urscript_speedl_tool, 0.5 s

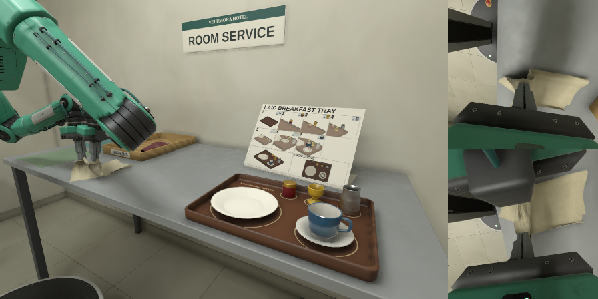R -486 252 843, -17 99 1, 50 7 86, 1. L -568 263 896, 8 99 -14, 50 8 86, 2. Base. Camera 335, 0 25 97, 100 0 0

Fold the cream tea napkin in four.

speedl(in_tool([0.007, 0.066, -0.051, 0.11, -0.06, 0.02]), a=5) # right
rq_move(255) # right
speedl(in_tool([-0.003, 0.056, -0.042, 0.11, 0.03, -0.02]), a=5) # left
rq_move(255) # left
set_base([0.000, 0.000, 0.000])
